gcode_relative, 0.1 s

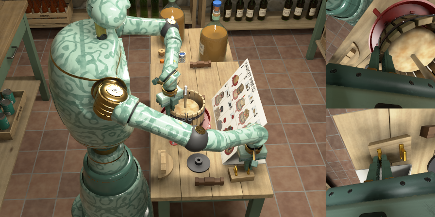R 585 -300 59, 0 1 -100, -100 7 0, 7. L 309 -5 153, 1 0 -100, 92 39 1, 8. Base. Camera 69 -1198 1366, 12 70 -70, 98 -18 -1

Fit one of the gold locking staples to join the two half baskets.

T1 G91 G1 X0.0 Y0.0 Z0.0 A0.0 B0.0 C0.0 S0.0
T2 G91 G1 X-0.9 Y0.0 Z-1.2 A0.0 B0.0 C0.0 S0.0
